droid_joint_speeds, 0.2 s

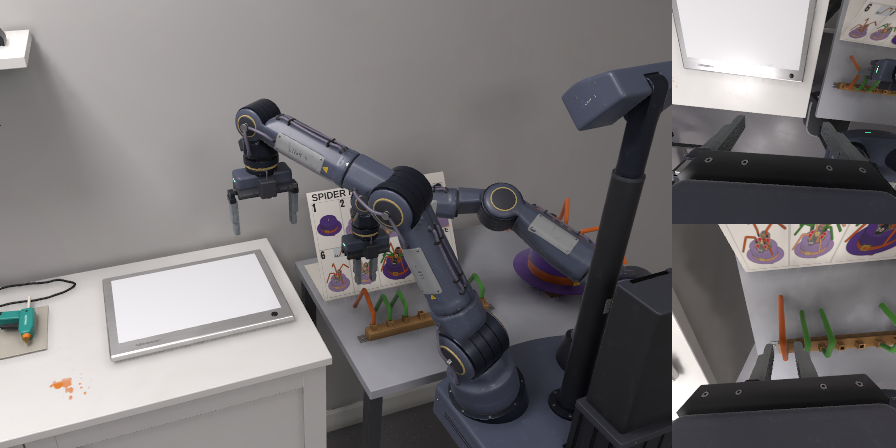R joints -38 81 41 33 -49 93 63, 465 248 141, -5 0 -100, -3 -100 0, 29. L joints 13 15 -22 47 -11 107 -39, 380 521 402, 0 0 -100, 0 -100 0, 110. Torso joints 464. Base. Camera -728 816 1048, 80 -33 -50, -38 -93 0

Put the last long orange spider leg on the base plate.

[0.05, 0.06, -0.04, 0.18, 0.00, -0.19, 0.08, 0.74, 0.00, 0.00, 0.00, 0.00, 0.00, 0.00, 0.00, 0.00, 0.000, 0.000, 0.000, 0.00]
